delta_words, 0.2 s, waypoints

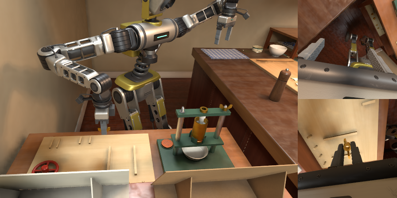R -152 549 622, -1 100 -1, -12 1 99, 18. L 405 292 1079, 0 100 0, -69 0 -72, 110. Base. Camera 703, 3 54 84, 100 -5 0

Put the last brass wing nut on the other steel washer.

R right 86 up 56 tipaway 0 close 8 L right 0 B500500500
